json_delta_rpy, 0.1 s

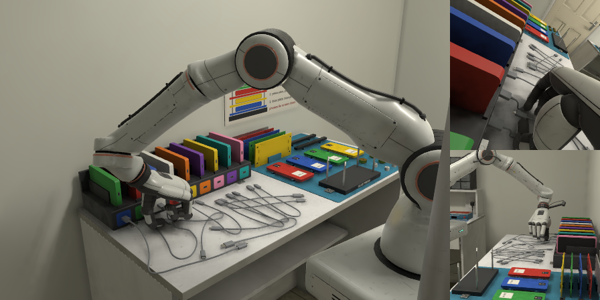R 616 266 0, 9 -4 -99, -2 -100 4, 8, tips 24 45 155, 25 88 157, 8 62 105, -14 58 93, -30 56 84. Base. Camera -317 684 572, 79 -51 -34, -55 -84 -2

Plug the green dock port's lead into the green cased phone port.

{"arm": {"position": {"x": 0.2, "y": 0.0, "z": -2.1}}}
